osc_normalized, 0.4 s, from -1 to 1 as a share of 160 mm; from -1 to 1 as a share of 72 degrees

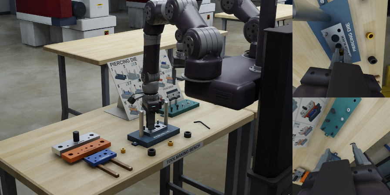R 452 -203 184, 0 0 -100, -67 -74 0, 70. L 396 79 58, 0 0 -100, -86 51 0, 15. Base. Camera -681 1221 736, 66 -68 -33, -72 -69 0

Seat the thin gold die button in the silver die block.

[-0.003, 0.000, 0.001, 0.000, 0.000, 0.000, -0.49, -0.002, 0.000, 0.007, 0.000, 0.000, 0.000, 1.00, 0.000, 0.000, 0.000]
